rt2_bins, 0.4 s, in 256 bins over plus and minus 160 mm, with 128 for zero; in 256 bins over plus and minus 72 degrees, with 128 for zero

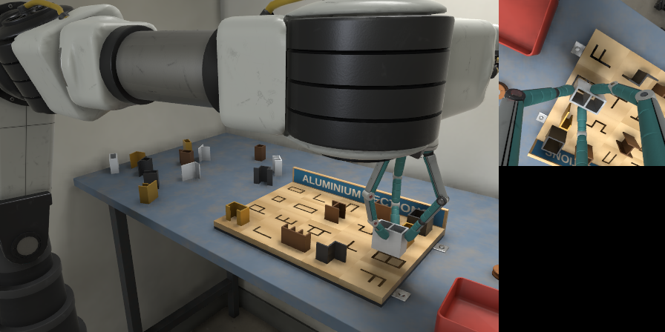R 445 -484 878, 0 -1 -100, -3 100 -1, 29, tips 0 -20 199, 18 11 199, -18 11 199. Base. Camera -139 -729 1217, 66 67 -35, 71 -71 -2

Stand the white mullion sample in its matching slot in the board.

0 128 127 118 127 128 128 235 128 128 128 128 128 128 128 128 128 128 128 128
